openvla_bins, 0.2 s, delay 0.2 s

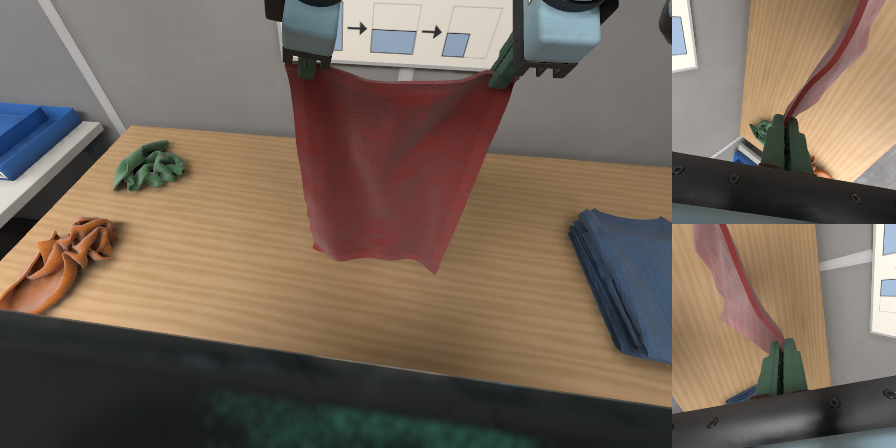R 197 -179 377, 5 17 98, 9 -98 17, 3. L -36 -199 396, -16 15 98, -9 98 -17, 3. Base. Head 8 50. Camera 1436, 0 -64 -77

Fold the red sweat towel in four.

128 128 128 128 128 128 4 128 128 128 128 128 128 6 127 117 128 128 128
